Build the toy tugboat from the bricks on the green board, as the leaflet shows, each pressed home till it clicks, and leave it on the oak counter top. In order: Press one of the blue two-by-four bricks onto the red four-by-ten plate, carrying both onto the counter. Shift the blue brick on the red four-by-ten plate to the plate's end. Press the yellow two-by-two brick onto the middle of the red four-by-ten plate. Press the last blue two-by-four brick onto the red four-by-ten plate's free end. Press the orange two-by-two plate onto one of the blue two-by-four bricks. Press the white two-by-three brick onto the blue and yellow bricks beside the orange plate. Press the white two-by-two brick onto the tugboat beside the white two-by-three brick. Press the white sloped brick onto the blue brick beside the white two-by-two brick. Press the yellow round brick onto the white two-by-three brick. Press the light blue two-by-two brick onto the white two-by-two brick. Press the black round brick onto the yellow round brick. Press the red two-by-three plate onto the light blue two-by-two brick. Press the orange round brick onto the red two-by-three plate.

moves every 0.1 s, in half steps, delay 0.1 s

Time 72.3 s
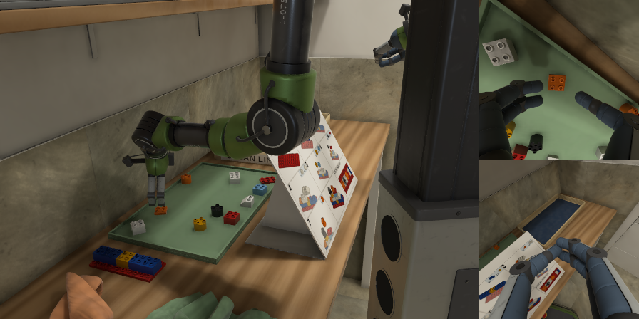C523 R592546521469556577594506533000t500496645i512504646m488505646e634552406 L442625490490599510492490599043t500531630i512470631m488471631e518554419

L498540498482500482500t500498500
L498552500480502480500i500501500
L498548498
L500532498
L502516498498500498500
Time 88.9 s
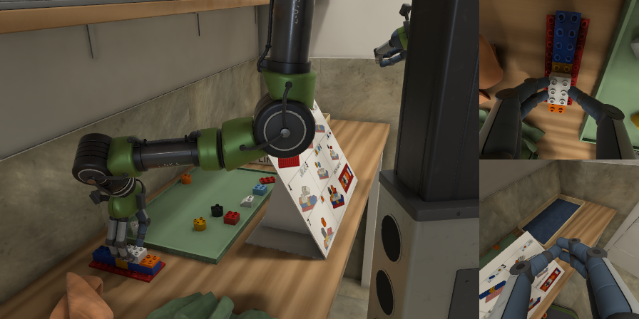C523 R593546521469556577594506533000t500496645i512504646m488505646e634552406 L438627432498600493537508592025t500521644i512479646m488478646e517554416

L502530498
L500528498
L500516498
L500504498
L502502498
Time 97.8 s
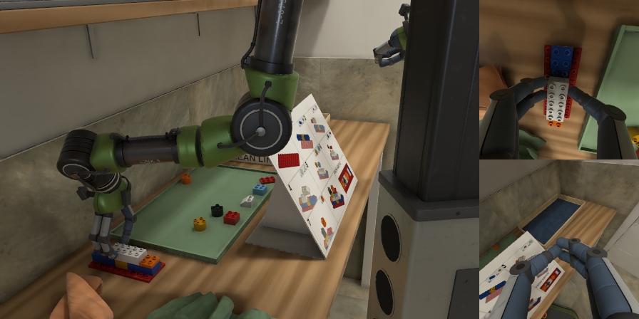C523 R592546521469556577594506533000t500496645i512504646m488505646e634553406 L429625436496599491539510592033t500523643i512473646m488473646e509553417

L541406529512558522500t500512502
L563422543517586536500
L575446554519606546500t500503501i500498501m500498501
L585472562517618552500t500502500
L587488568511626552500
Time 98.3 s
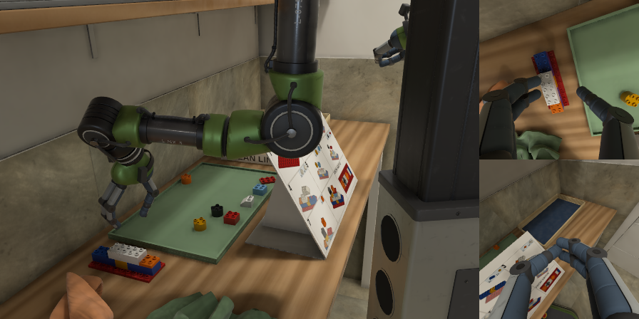C523 R592546521469556577594506533000t500496645i512504646m488505646e634552406 L438610444475597506574515565054t500536645i512464646m488464646e522554416

L589496570505628548500
L589498574499630544500
L589500574495632538500
L588500576489632534500
L588500576485634532500
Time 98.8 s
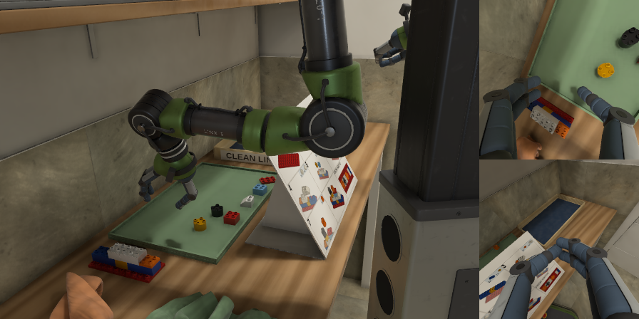C523 R593546521469556577594506533000t500496645i512504646m488505646e634552406 L455609459465586537590542487056t500537645i512464647m488464647e538552410

L588500578483634530500
L588500578481634530500
L588500580479632528500
L584500578479628528500
L581504574481622528500
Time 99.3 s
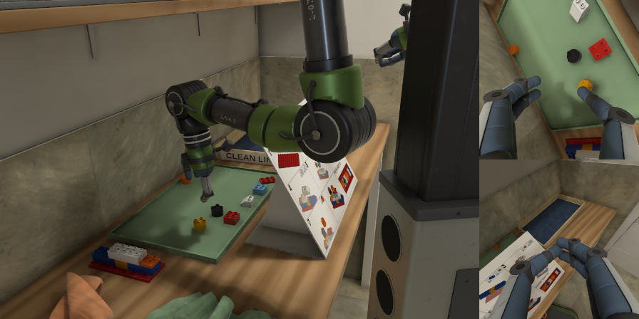C523 R593546521469556577594506533000t500496645i512504646m488505646e634552406 L473609475489587548533549419056t500537645i512464647m488464647e537552403

L567510559489600528500
L553514545499576526500
L534512525504546518500
hold
L506502502
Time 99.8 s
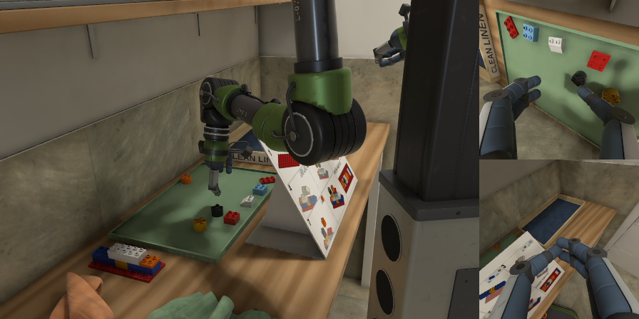C523 R593546521469556577594506533000t500496645i512504646m488505646e634552406 L485612485501589546474545415056t500537645i512464647m488464647e532552400

hold
L500500500502500500500
hold
hold
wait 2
L504500502 B499500502
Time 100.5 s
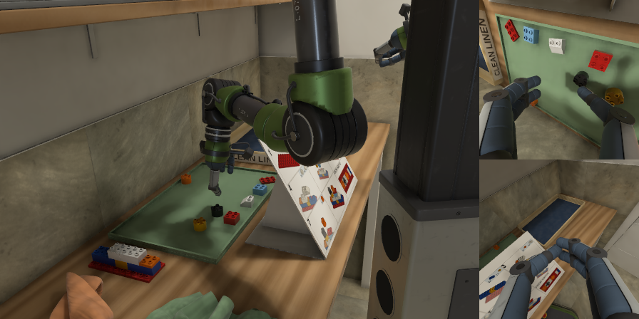C523 R593546521469556577594506533000t500496645i512504646m488505646e634552406 L485612486502588547472546416056t500537645i512464647m488464647e532552399

L506500506500502500500 B499500504
L510500512 B498500507
L514498518500504500500 B498501509
L517498523500506500500 B497501511
L521498527500508500500 B497501513
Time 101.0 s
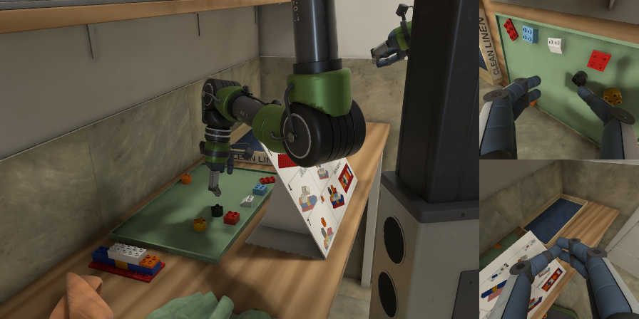C523 R590546520467556576593506536000t500496645i512504646m488505646e634552406 L485612485501588547472545415056t500537645i512464647m488464647e531552398

L523500531500508500500 B496500515
L528500536500508500500 B495501517
L531498540500510500500 B495501519
L533498545500510500500 B495501520
L534498547500510498500 B494501522
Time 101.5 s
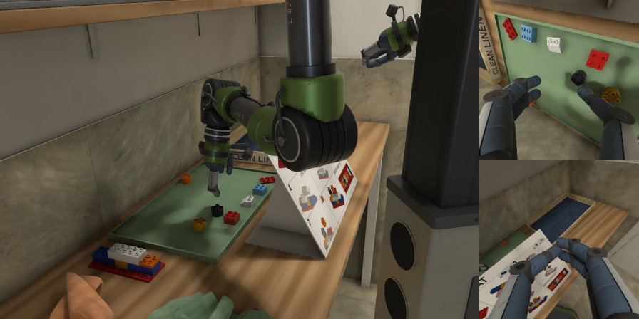C523 R583546519463556574591506540000t500496645i512504646m488505646e633552407 L484612485501588547472545415056t500537645i512464647m488464647e527553396

L537500550500512498500 B494501523
L538498553502512498500 B494501524
L541498554502514500500 B494501524
L541498557502512500500 B493501524
L543498556500514500500 B493501525
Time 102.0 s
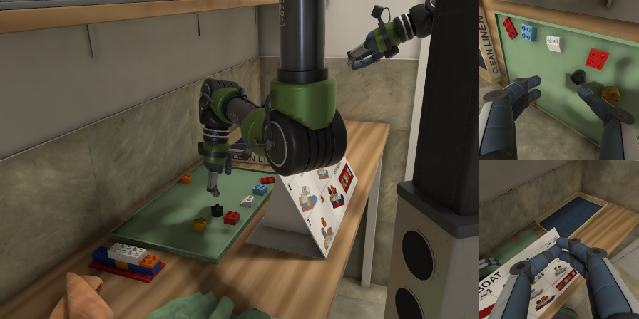C523 R572546515457556571587506548000t500496645i512504646m488505646e632552409 L484612484501588547473546415056t500537645i512464647m488464647e523554394

L542498555500512500500 B493501525
L542498554500514500500 B494501525
L541500555500512500500 B494501524
L540500555500514500500 B494501524
L539498554501512498500 B494501523
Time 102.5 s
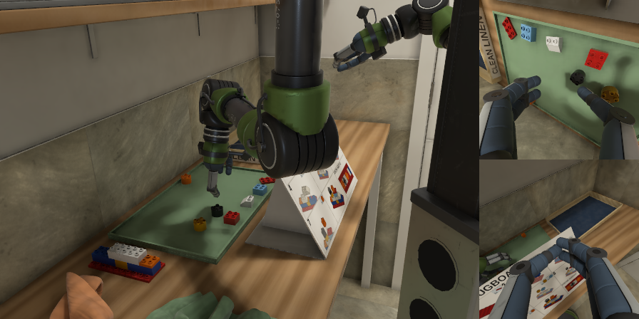C523 R562546511451556566583506556000t500496645i512504646m488505646e631552410 L484612484501588547473545415056t500537645i512464647m488464647e520554393

L537498550501512498500 B494501522
L535498549501510498500 B494501521
L534498545500510500500 B495501520
L530498542502510501500 B495501518
L529498538502510501500 B496501516
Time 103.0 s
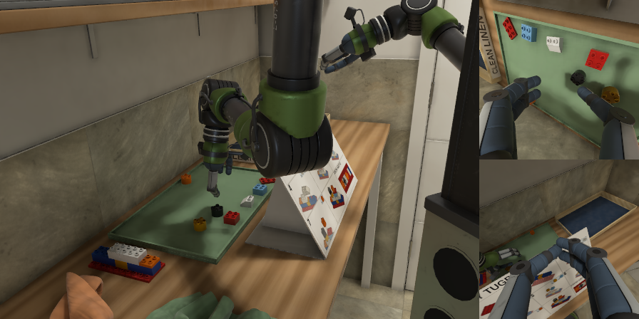C523 R553546506446556562578506562000t500496645i512504646m488505646e629552411 L484612484501588547473545415056t500537645i512464647m488464647e518554392

L525498535502508501500 B496501514
L521498528500506500500 B497501512
L518498524500506500500 B497500510
L514498519 B498500508
L512500514500504500500 B499500506
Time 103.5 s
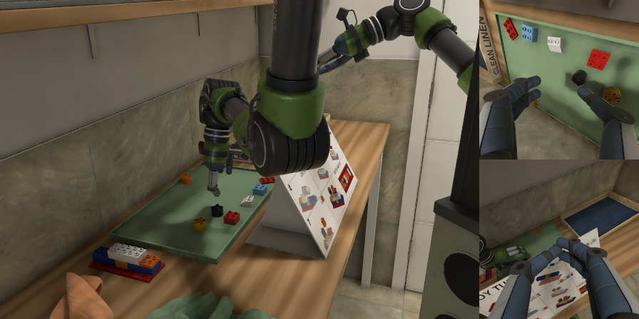C523 R548546503443556560575506566000t500496645i512504646m488505646e629552411 L484612485501588547472546415056t500537645i512464647m488464647e517553392

hold
hold
L502498501
hold
hold
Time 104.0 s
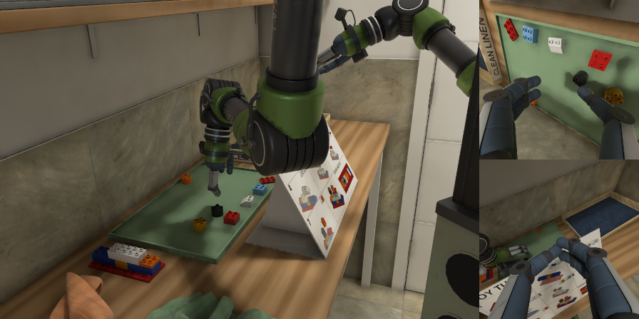C523 R547546503442556559575506566000t500496645i512504646m488505646e628552412 L485612486501588547472546415056t500537645i512464647m488464647e517553392

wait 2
L507506518489504495500
L516516539475506492500
L524530565465508489500
L534544573459508493500
L551548563459504500500
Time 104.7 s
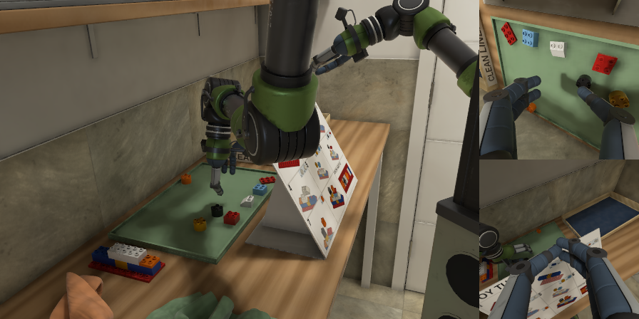C523 R547546502442556560575506566000t500496645i512504646m488505646e628552412 L487614490505592538471538412056t500537645i512464647m488464647e514551402

L568546540460498507500
L571532507467496512500
L564516482477494512500
L543506477
hold
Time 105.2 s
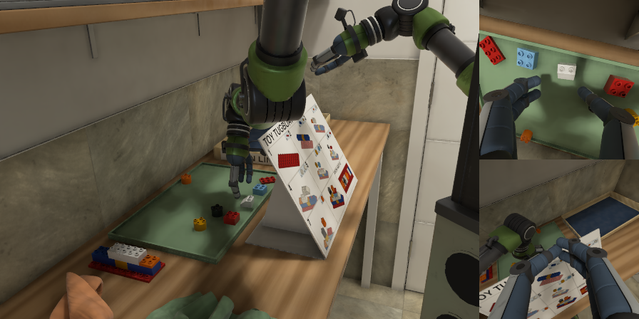C523 R547546503442556559575506566000t500496645i512504646m488505646e629552411 L498623497502599514471514405056t500537645i512464647m488464647e514543423

L508500492497498501500
hold
hold
hold
L500520500494500499500t500495500i500505500m500505500
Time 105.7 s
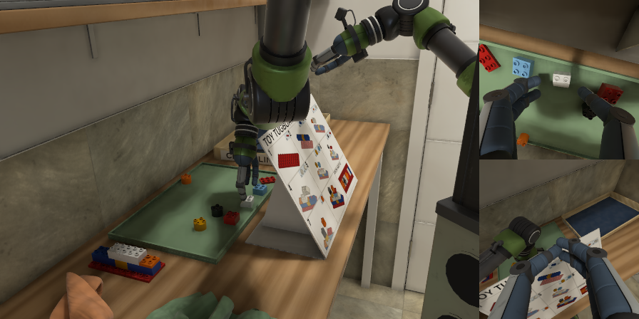C523 R547546503442556559575506566000t500496645i512504646m488505646e628552412 L501623495500599511472511405056t500537645i512464647m488464647e516543423

L500540500488500497500
L500550500488500497500t500495500i500505500m500505500
L498546499t500495500i500505500m500505500
L499530497496500498500t500495500i500506500m500506500
Lt500495500m500506500
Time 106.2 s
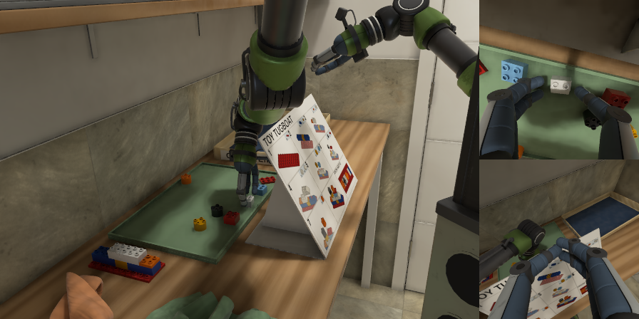C523 R547546503442556559575506566000t500496645i512504646m488505646e628552412 L501630496501600506472506404045t500532645i512469647m488469647e515538431

Lt500495500i500506500m500506500
L502500496t500495500i500506500m500506500
Lt500495500i500506500m500506500
Lt500495500i500506500m500506500
Lt500501500i500506500m500502500
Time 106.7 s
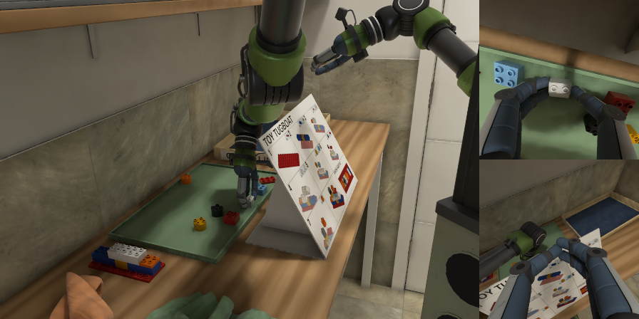C523 R547546502442556560575506566000t500496645i512504646m488505646e629552412 L501632495502600505472505404031t500525645i512477647m488477647e514537433

L500496500t500490497i500507497m500508497
L498478499506500501500t500480492i500514494m500515494
L494452498512500503500t500471487i500520491m500521491
L466430498522500505500t500473488m500520492
L430422501531500509500m500521492
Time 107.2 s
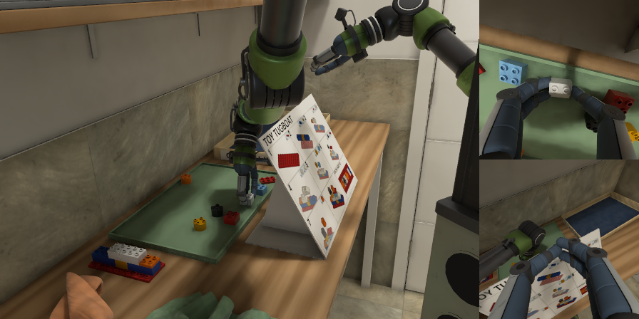C523 R547546503442556559575506566000t500496645i512504646m488505646e628552412 L501629496501600507472507404025t500523644i512480646m488480646e515539429

L391436501534502512500i500521492
L366454499535502515500
L353476493535502519500
L348488485535502524500
L350496470527502524500
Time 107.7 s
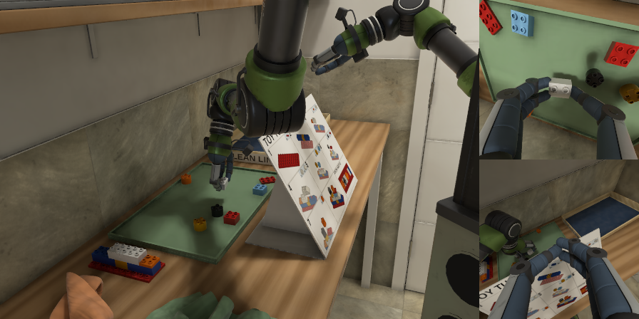C523 R547546502442556559575506566000t500496645i512504646m488505646e628552412 L484618497495596526470524407025t500523644i512480646m488480646e511546415

L351498456515502522500
L358498441504502517500
L365500425498502514500
L376500410494502515500
L386498395492502514500
